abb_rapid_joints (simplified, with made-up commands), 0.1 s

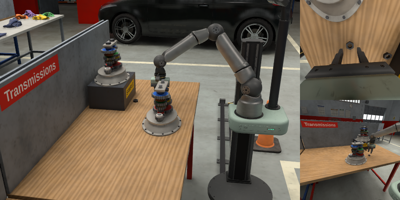R joints 128 38 49 98 -32 60 -71, 16 -526 65, 1 0 -100, 6 -100 0, 44. Torso joints 430. Camera 1920 -252 863, -91 -16 -39, -17 99 -2
MoveAbsJ [127.9,38.2,49.4,97.9,-32.4,59.6,-71.1], v10, fine, tool0;
g_MoveTo 44.2;
Set_torso [429.5];

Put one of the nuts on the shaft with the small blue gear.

MoveAbsJ [127.4,38.5,48.8,98.3,-33.0,58.9,-70.6], v60, fine, tool0;
